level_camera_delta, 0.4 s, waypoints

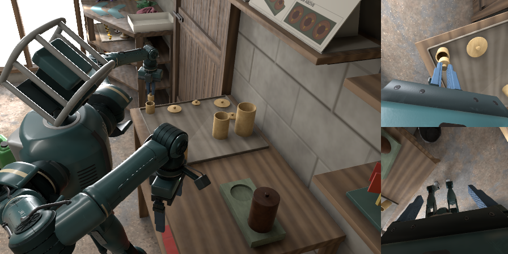R -24 667 588, 0 100 0, -30 0 -95, 110. L -160 896 1538, -1 100 1, 98 1 -20, 13. Base. Camera 1024, 2 58 81, 100 -4 0

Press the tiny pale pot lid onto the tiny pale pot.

R500500500 L494504504500499500487 B500500500
